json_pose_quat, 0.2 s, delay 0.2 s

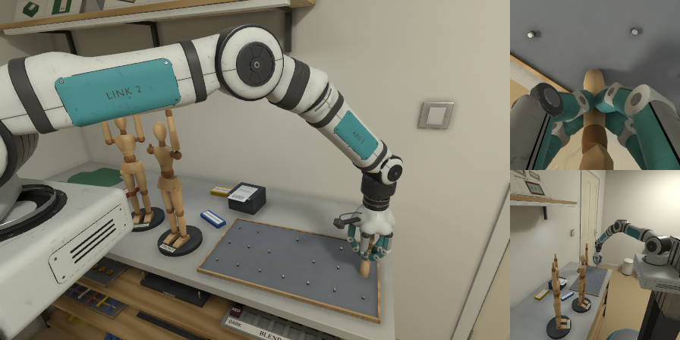R 489 -525 87, 1 0 -100, 93 -38 1, 11, tips 0 -14 146, 13 -5 146, 7 11 147, -8 11 146, -14 -5 146. Camera -141 -408 600, 88 26 -41, 26 -96 -4
{"arm": {"position": [0.489, -0.525, 0.087], "rotation": [0.001, 0.830, 0.558, 0.004], "gripper": 0.011, "thumb": [0.000, -0.014, 0.146], "index": [0.013, -0.005, 0.146], "middle": [0.007, 0.011, 0.147], "ring": [-0.008, 0.011, 0.146], "little": [-0.014, -0.005, 0.146]}}

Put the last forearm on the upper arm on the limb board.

{"arm": {"position": [0.488, -0.523, 0.082], "rotation": [-0.003, 0.830, 0.558, 0.004], "gripper": 0.010, "thumb": [0.000, 0.007, 0.133], "index": [-0.014, 0.004, 0.125], "middle": [-0.010, -0.015, 0.124], "ring": [0.009, -0.012, 0.125], "little": [0.014, 0.005, 0.125]}}
